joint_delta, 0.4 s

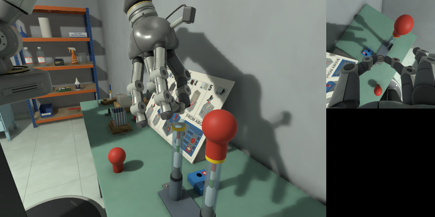R joints 28 32 -61 113 39 31 55, 158 -607 273, -3 -50 -87, -100 -1 4, 16, tips 0 -21 175, 30 95 176, 0 18 178, -30 94 176. Torso joints 781. Base. Camera -170 -787 400, 77 52 -37, 56 -83 1

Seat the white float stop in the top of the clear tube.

R533507540510540467477485t500509497i500501500m500486495r500500500 B500500500
